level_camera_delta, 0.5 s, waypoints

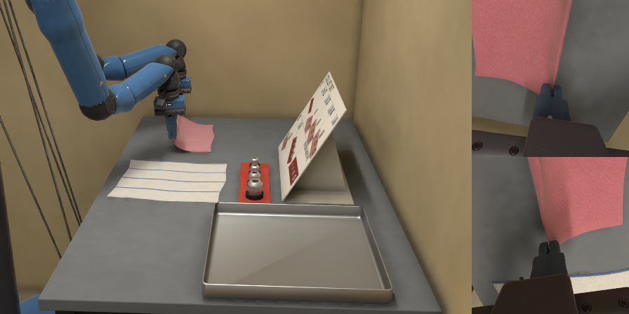R -194 648 1867, 6 100 5, 100 -6 1, 2. L -196 652 2128, 3 100 0, -100 3 -1, 2. Base. Camera 711, 1 36 93, 100 -1 0

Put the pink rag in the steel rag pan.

R549364490518487486498 L538368496510487485498 B500500500
